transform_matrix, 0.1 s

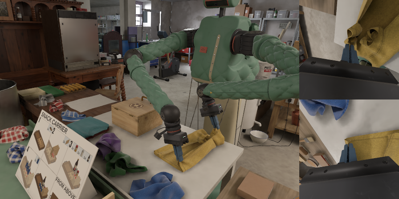R 730 307 54, -1 36 -93, 1 -93 -36, 3. L 418 288 105, -7 45 -89, 14 -88 -45, 3. Camera 1326 798 616, -60 -72 -35, -77 63 2
right matrix: 1.000 0.007 -0.006 0.730 0.009 -0.934 0.358 0.307 -0.003 -0.358 -0.934 0.054; gripper: 0.003
left matrix: 0.988 0.137 -0.068 0.418 0.153 -0.882 0.446 0.288 0.001 -0.451 -0.893 0.105; gripper: 0.003

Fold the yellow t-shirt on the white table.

right matrix: 1.000 0.008 -0.004 0.731 0.009 -0.922 0.386 0.298 0.000 -0.386 -0.922 0.050; gripper: 0.000
left matrix: 0.981 0.173 -0.091 0.420 0.196 -0.864 0.463 0.269 0.002 -0.472 -0.882 0.093; gripper: 0.000
